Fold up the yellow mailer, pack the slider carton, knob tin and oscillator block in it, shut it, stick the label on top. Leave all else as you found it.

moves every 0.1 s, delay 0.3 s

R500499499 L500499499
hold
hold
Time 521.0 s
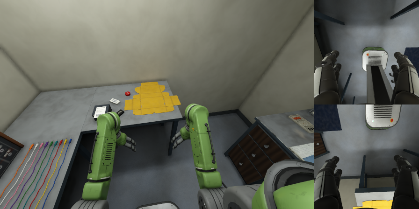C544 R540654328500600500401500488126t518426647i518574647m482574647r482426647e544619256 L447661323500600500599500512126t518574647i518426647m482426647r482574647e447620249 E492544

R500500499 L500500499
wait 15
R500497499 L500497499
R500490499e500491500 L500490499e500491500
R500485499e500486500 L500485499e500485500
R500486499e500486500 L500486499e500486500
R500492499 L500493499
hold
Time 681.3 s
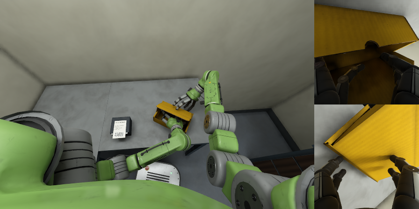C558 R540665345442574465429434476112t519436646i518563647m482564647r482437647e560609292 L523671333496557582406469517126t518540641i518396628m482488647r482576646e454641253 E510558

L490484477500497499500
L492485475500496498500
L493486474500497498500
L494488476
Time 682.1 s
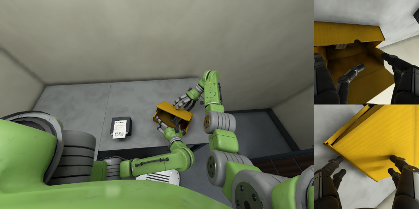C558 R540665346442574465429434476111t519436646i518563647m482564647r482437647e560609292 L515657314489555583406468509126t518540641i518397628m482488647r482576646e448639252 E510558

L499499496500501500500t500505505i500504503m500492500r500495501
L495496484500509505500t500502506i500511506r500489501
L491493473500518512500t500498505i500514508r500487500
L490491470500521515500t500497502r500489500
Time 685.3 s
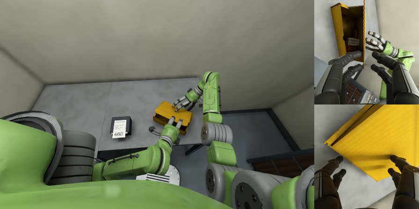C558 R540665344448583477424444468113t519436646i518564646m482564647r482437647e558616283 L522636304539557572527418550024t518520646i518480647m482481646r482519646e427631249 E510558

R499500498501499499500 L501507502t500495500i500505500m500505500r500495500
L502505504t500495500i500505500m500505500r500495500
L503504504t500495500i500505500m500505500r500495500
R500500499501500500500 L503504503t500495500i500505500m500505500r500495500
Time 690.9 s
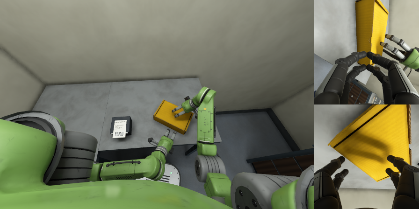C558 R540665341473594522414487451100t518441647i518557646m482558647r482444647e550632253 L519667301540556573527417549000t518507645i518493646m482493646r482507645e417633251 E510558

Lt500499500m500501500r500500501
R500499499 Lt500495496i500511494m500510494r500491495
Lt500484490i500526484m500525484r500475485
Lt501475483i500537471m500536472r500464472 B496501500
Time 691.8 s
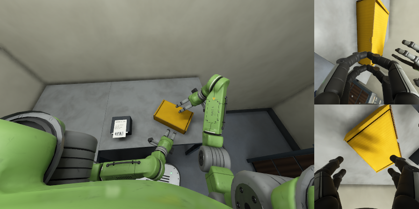C558 R545653340470594516414481452111t518437647i518564647m482563647r482437647e551624258 L518667300540556572527417549000t518506644i518496645m482495644r482505644e416633248 E510558

Li500499500m500498500 B474510500
Lt500501500 B490504500
L505503509499500501500t500488495i500516491m500516491r500484491
Lt500478488i500530479m500530480r500470480
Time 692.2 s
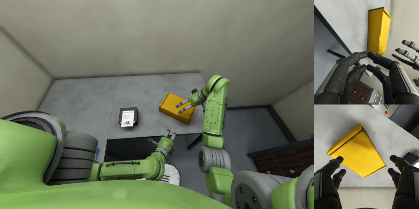C558 R546652342471594518414483451111t518437647i518564647m482563647r482437647e554624263 L519666301541555573526417548000t518509644i518495645m482493645r482507645e418633254 E510558

R502501502 L502501502t500475484i500534474m500534475r500466475
Lt500483490i500526483m500525484r500475484
Lt500490494i500517490m500515491r500484491
Lt500497498i500507497m500506497r500493497
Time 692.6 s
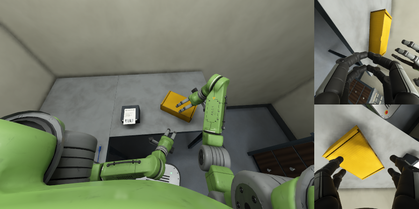C558 R546653342470594517414482452111t518437647i518564647m482563647r482437647e553624260 L519667301540556572527417549000t518507644i518496644m482495643r482506643e417633249 E510558

Lt500504501i500497502m500496502r500503502
Lt500504501r500504502
Li500497501m500497501r500503501
Lt500499500i500501499m500501499r500499499
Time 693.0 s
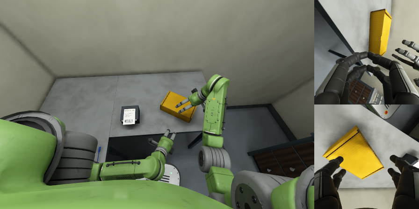C558 R545652342471594517414482452111t518437647i518564647m482563647r482437647e553624261 L519666301540555573527417549000t518507643i518497644m482495643r482506643e417633252 E510558

Lt500486494i500518489m500518490r500481490
Lt500476487i500532478m500532479r500468479
Lt500477486i500531477m500532478r500468478
Lt500484491i500523486m500523486r500478486
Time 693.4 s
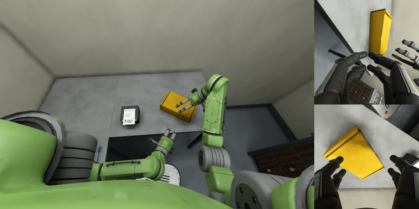C558 R545653341470594517414482452111t518437647i518564647m482563647r482437647e552624260 L519667301540556573527417549001t518511644i518494645m482492644r482509645e417633250 E510558

Lt500492496i500513493m500513494r500487493
Lt500499499i500504499m500503499r500496498
Lt500504501i500497502m500496502r500503502
Li500496502
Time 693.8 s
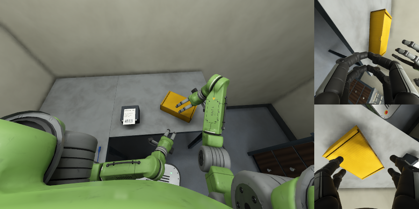C558 R545652342471594517414482452111t518437647i518564647m482563647r482437647e553624261 L519667301540556573527417549000t518507643i518497643m482496642r482505643e417633251 E510558

Li500497501r500502501
Lt500495498i500506497m500507497r500494497
Lt500483492i500523486m500523487r500478487
Lt500474485i500535474m500535475r500465475
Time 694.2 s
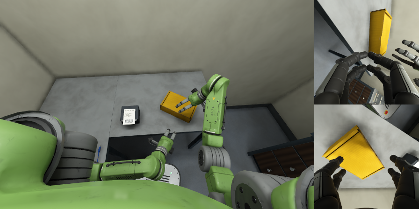C558 R545653342470594517414482452111t518437647i518564647m482563647r482437647e553624261 L519667301540556573527417549000t518510644i518495645m482492644r482508645e417633251 E510558

Lt500478487i500530478m500530479r500469479
Lt500486492i500522486m500521487r500478487
Lt500493496i500513493m500512493r500488493
Lt500500499i500503499m500502499r500497499
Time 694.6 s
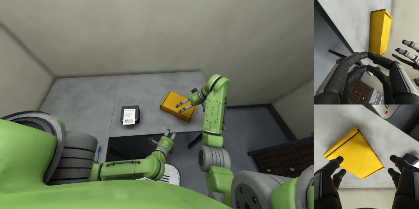C558 R545653342470594517414482452111t518437647i518564647m482563647r482437647e553624261 L519667301540556573527417549000t518507643i518497644m482495643r482506643e417633251 E510558

Lt500504502i500497502m500496502r500504502
Lt500504501i500496501
Lt500502501i500497501
Lt500490495i500514492m500514492r500486492
Lt500478488i500529481m500529481r500471481
Lt500475485i500534475m500534475r500466475
Rt500504500i500497500m500499500r500502500 L496499499501498500500t500479487i500529479m500529479r500471479
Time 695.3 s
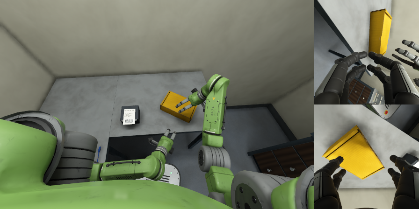C558 R545653342470594517414482452111t518437647i518564647m482563647r482437647e553624261 L519667301540556573527417549001t518511644i518493645m482492645r482509645e417633251 E510558

Rt500510500i500492500m500493500r500507500 L476499499503490500500t500489492i500517488m500518488r500482488
Rt500512500i500488500m500489500r500511500 L454499499505482500500t500506500i500495500m500496500r500504500
Ri500488500m500489500r500511500 L445499499506478499500t500519503i500478504m500479504r500520504
Rt500505500i500488500m500489500r500511500 L443499500507477499500t500519503i500476505m500477504r500522504
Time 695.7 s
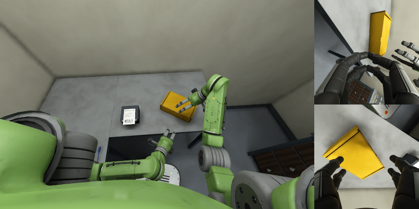C558 R545653342470594517414482452108t518438647i518562647m482563647r482438647e553624261 L517667301538555575525416549000t518507643i518497643m482496642r482505642e417633251 E510558

Rt500503500i500488500m500489500r500511500 L444500500507477500500t500514503i500481504m500482504r500517504e491496519
Rt500504500i500488500m500489500r500511500 L445501500506478500500t500504501i500492501m500493501r500507501
Rt500506500i500488500m500489500r500511500 L446501500505479500500t500499501i500499500m500500501r500500501
Rt500508500i500488500m500489500r500512500 L446501501505480500500t500497500i500501500r500498500
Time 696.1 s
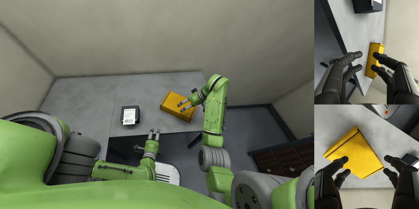C558 R545652342471594517414482452083t518449647i518548647m482550647r482451647e553624261 L492666302513548587509412547029t518524645i518479646m482478646r482522646e410629259 E510558

Rt500509500i500489500m500488500r500512500 L448503503505481500500i500502500m500502500
Rt500508500i500495500m500490500r500506500 L453505508505483500500t500498500i500502500m500502500r500498500
Rt500511500i500495500m500494500r500506500 L466508517503489501500i500502500m500502500r500498500
Ri500499500m500499500r500501500 L481510523
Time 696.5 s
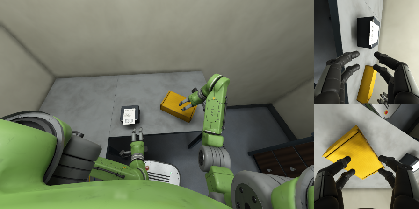C558 R545652341470594517414482452062t518457647i518534647m482537647r482464647e553624261 L468666303487541590495409541033t518524646i518475647m482475647r482525647e405624266 E510558

Rt500507498i500487497m500488497r500513497 L493508515t500499501
Rt500502500i500499500m500498500r500502500 Li500501500m500501500r500499500
Rt500504499i500496499m500495499r500505499 Lt500499500i500501500
Rt500502501i500505501m500504501r500496501 Lt500499500i500502500m500502500r500499500
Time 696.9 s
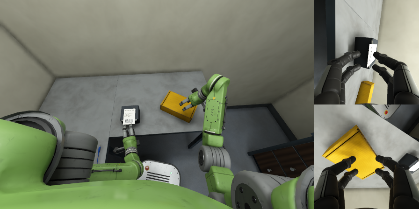C558 R545652341470594517414482452045t518468647i518529647m482530647r482470647e553624261 L455670310474538589490407536029t518523646i518477647m482477647r482523647e398623250 E510558

Li500501500m500501500r500499500
hold
R500498498 Le499508499
hold
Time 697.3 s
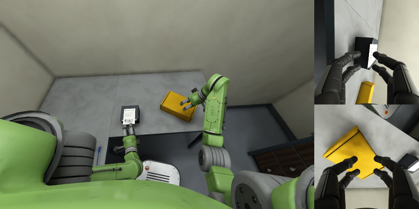C558 R545652342470594517414482452038t518472646i518526646m482526646r482474646e553624261 L455670311475538589490407537027t518522647i518478647m482478647r482522647e398623246 E510558

hold
hold
L500502511501500499500
L499504522
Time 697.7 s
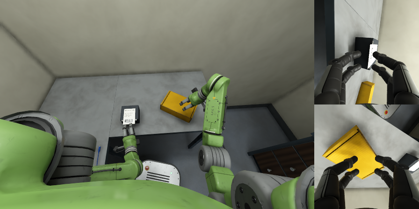C558 R545652342470594517414482452040t518472647i518528646m482528647r482472647e553624261 L455670311475538589490407537027t518521647i518479647m482479647r482521646e398623246 E510558

L498503519
L499501513
L500500507
hold
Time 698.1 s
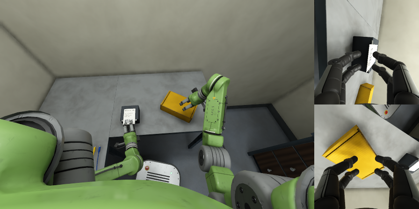C558 R545652341470594517414482452040t518472647i518528646m482528647r482472647e553623261 L455671317475537589489407536027t518521647i518479647m482479647r482521646e402625234 E510558

hold
hold
Lt500497500i500503500m500503500r500497500
Lt500495500i500505500m500505500r500495500
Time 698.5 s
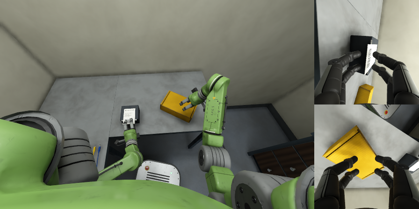C558 R545652342470594517414482452040t518472647i518528646m482528647r482472647e553624261 L454671320475537589490407536027t518521647i518479647m482479647r482521646e407626226 E510558

Lt500495500i500505500m500505500
Lt500495500i500506500m500505500r500495500
Lt500495500i500506500m500505500r500495500
Lt500495500i500506500m500505500r500495500
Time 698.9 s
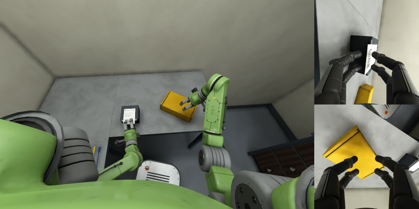C558 R545652342471594517414482452040t518472647i518528646m482528647r482472647e553624261 L454671320475537589490407536020t518518647i518482647m482482647r482518647e407626226 E510558

Lt500495500i500506500m500505500r500495500
Lt500495500i500506500m500505500r500495500
Lt500495500i500506500m500505500r500495500
Lt500500499i500505500m500505500r500495500
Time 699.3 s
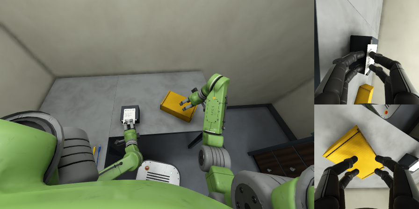C558 R545652341470594517414482452040t518472647i518528646m482528647r482472647e553624261 L454671320475537589490407536008t518512647i518488647m482487647r482513647e407626226 E510558

Lm500505500r500500499
Lt500495498i500505498m500504498r500495498
Lt500491497i500510495m500508496r500490495
Lt500488496i500513493m500511494r500485494
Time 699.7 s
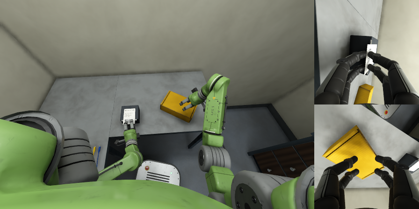C558 R545652342470594517414482452040t518472647i518528646m482528647r482472647e553624261 L454671320475537590490407536000t518510647i518494647m482493647r482510647e407626226 E510558

R501499499500501500500 L500499500r500486494
R504500500499505499500 L500493501
R508501501497509498500 L500485503t500491496
R509501501496510498500e500498502 L500477505e504501489
R510501501497511498500 L500471506
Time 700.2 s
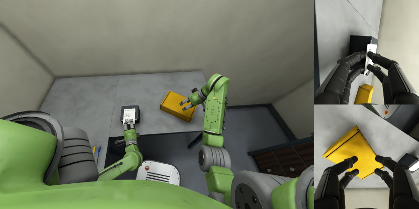C558 R545652342471594517414482452040t518472647i518528646m482528647r482472647e553624261 L454671320475537590490407536000t518508646i518495646m482495646r482508646e407626225 E510558

R510502501497511497500 L501465505
R510501502497511497500 L506463503501501500500
R510501501496511498500 L522474510502505500500
R510501501496511498500 L538486519503509500500
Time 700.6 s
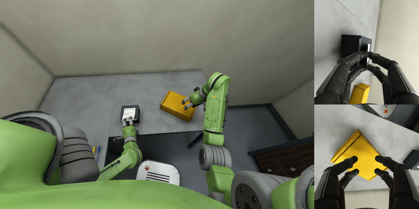C558 R549651342476596516408482466040t518472647i518528646m482528647r482472647e553622262 L454661322475538589490407536000t518507646i518496646m482495645r482507646e409624221 E510558

R510502502497510497500 L547495524504511500500
R510502502497510497500 L550500525504512500500
R510501501496511498500 L550502524504512500500
R510501501496511498500 L550502524504513500500
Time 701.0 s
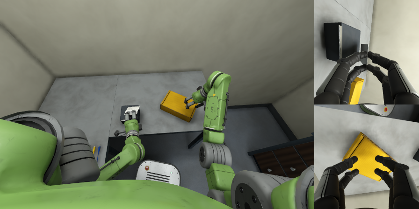C558 R554652343482597514403484483040t518472647i518528646m482528647r482472647e554621264 L464650328482536592492407535000t518507646i518496646m482495645r482507646e413627225 E510558

R510501501497511497500 L550502525504513500500
R509502501497511497500 L550501525504513499500
R509502501497511498500 L550501524503513499500
R510501501497511498500 L550502524503513500500
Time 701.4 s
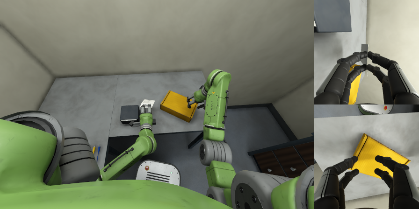C558 R558653344488599511401487500040t518472647i518528646m482528647r482472647e554620266 L486650339498530595498405530000t518507646i518496646m482495645r482507646e425636233 E510558

R510501501496511497500 L550502525504512500500
R509501501496510497500e501491506 L548503522504512500500
R509501501497510497500e500492503 L544503511502509500500t500490496i500511495m500509496r500489495e523505519
R509501501497511498500 L538503499501506499500
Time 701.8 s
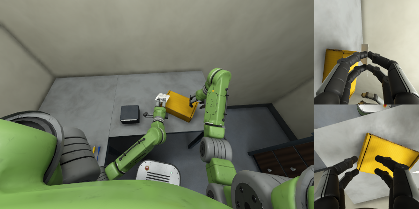C558 R563654345493599508402491518040t518472647i518528646m482528647r482472647e554620269 L509651350516524596503403524000t518507646i518496646m482495645r482507646e438641242 E510558

R509501500496511498500 L533503490
R509500501497510497500 L527502486
R505501500498506498500 L515502490
R501499500
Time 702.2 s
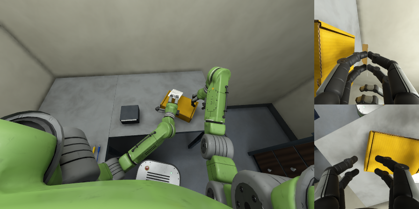C558 R567655345497600503406497534040t518472647i518528646m482528647r482472647e555617271 L528651355528520594506402519000t518507646i518496646m482495645r482507646e449643250 E510558

hold
L499499499
hold
hold
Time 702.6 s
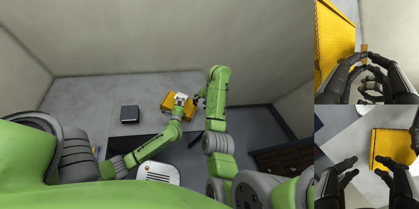C558 R569655346500600500410500543040t518472647i518528646m482528647r482472647e555615273 L536652352528520594505402519000t518507647i518495646m482495645r482507646e452643253 E510558

R490503507 L500508499494500503500t500490495m500508496
R480506515 L500516498488500505500
R475506519501500500500 L499517498486500505500
R472505520 L498515498485500504500
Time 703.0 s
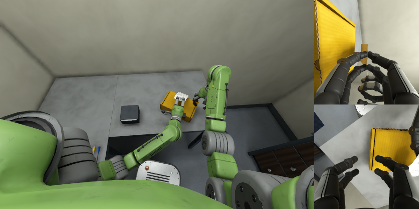C558 R570655346500600500410500543040t518472647i518528646m482528647r482472647e556615273 L536652352529520594505402520000t518507647i518495646m482495645r482507646e452643253 E510558

R468504519 L497513497484500504500
R465504518 L498511497485500504500
R464504517 L499508497486500504500
R467505514 L499505498487500504500
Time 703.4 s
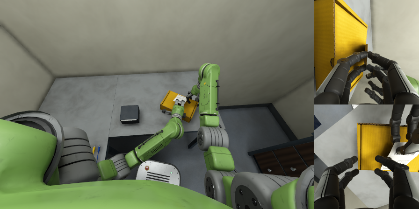C558 R561658352500600500410500543040t518472647i518528646m482528647r482472647e552616280 L536659351527537589512407536000t518507646i518495646m482495645r482507646e454642254 E510558

R477511507 L499503498492500503500
R488516500
R495514497
R498511497
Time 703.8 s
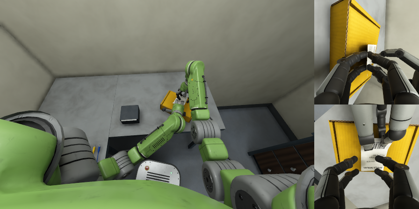C558 R545661362500600500410500543040t518472647i518528646m482528647r482472647e547616287 L535665350523560577518420557000t518507646i518495646m482495645r482507646e458640257 E510558

R500509499
R500507500
R500507499
hold
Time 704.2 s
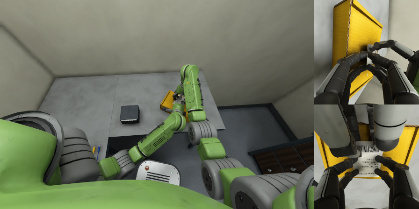C558 R541667362500600500410500543040t518472647i518528646m482528647r482472647e545619286 L535665349523562575518421559000t518507646i518495646m482495645r482507646e459640258 E510558

hold
L500496501t500495497i500506497m500504498r500495497
R500505498m500501500r500499501 L501495502t501500500i500501500m500501500r500500501
Lt500501500i500499500m500499500r500501500
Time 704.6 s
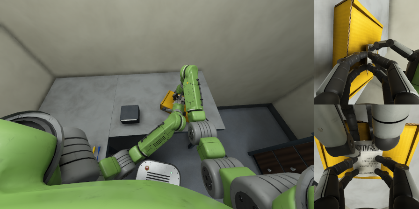C558 R541668363501600501410500543040t518472647i518528646m482528647r482472646e545619287 L535666350523562575519421559000t518507646i518495646m482494646r482507646e459640258 E510558

Rt500501500i500500501 Lt500501500i500499500m500499500r500502500
L497498496t500502500i500498500m500499499r500503500
L495497492502500499500t500503500i500498500m500499499r500504500
Rr500499502 L494497490504500499500t500506499i500492499m500497498r500506500
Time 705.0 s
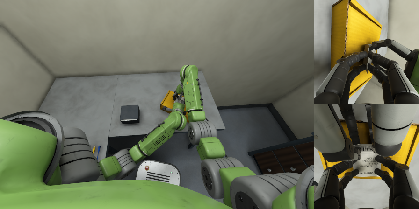C558 R541668363501600501410500543040t518472647i518528646m482527646r482472646e545619287 L535665351523562575518421559000t518508647i518494647m482492647r482507646e460640259 E510558

L493496487504500499500t500505500i500492499m500498497r500505500
L492496484505500498500i500492499m500499497
Rt500499500r500498502 L490496482506501498500i500497500
R501505497i500500499r500497502 L485496480507501498500m500504496
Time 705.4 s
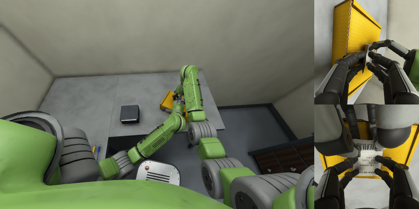C558 R541668362500600501410500543039t518473647i518528647m482528646r482472646e545619286 L534664348523559577518419557005t518512647i518490647m482485648r482511646e457640257 E510558

Rr500496502 L479495481506500498500i500502500m500507496r500501500
Ri500501500m500501501 L471495487505501498500m500508496
Rr500498500 L462497495m500506497
Rr500500499 L455496503498500500500m500504498
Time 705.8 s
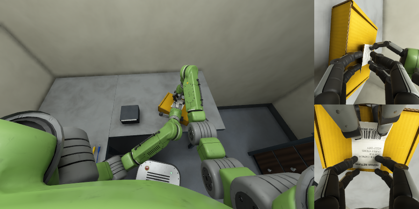C558 R541667362500600501410500543039t518472647i518527647m482528646r482474647e545619286 L529663342524552582516414549015t518515647i518483646m482478648r482514646e449641251 E510558

L452494510494500502500m500501501
Rm500501500r500501499 L451492517490499504500m500499502
L455491520488499504500
L474493512492500502500
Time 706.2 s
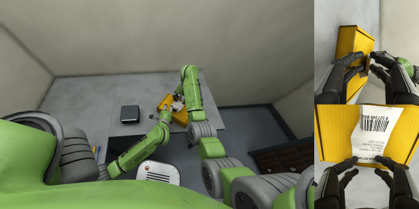C558 R541668363500600501410500543039t518472646i518527646m482528646r482471647e546619287 L514661341526549583514413547014t518515647i518485646m482486644r482515646e438639242 E510558

L492497503m500499501
Rt500499501
Ri500502501
R501504498 L500500500500500501500
